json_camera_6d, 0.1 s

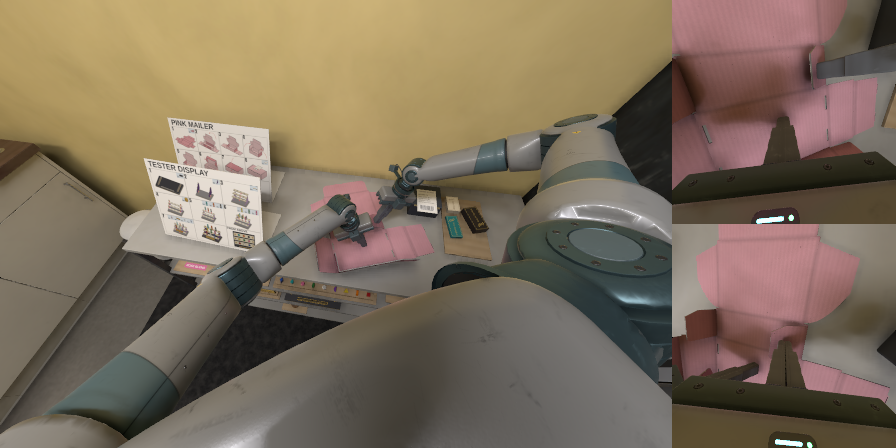R 166 -18 895, -32 56 76, 93 3 37, 0. L 106 73 866, 35 45 82, 92 -34 -21, 0. Base. Head -26 57. Camera 1654, 0 -54 -84
{"right": {"position": [0.166, -0.018, 0.895], "rotation": [-0.185, -0.829, 0.527, 0.928, 0.029, 0.372], "gripper": 0.000}, "left": {"position": [0.106, 0.073, 0.866], "rotation": [-0.185, -0.826, 0.532, 0.917, -0.340, -0.209], "gripper": 0.000}, "base": [0.000, 0.000, 0.000], "head": [-0.451, 1.001]}

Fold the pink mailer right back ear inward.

{"right": {"position": [0.148, -0.009, 0.906], "rotation": [-0.186, -0.829, 0.528, 0.925, 0.034, 0.379], "gripper": 0.005}, "left": {"position": [0.104, 0.082, 0.876], "rotation": [-0.183, -0.823, 0.538, 0.920, -0.336, -0.201], "gripper": 0.000}, "base": [0.000, 0.000, 0.000], "head": [-0.451, 1.001]}
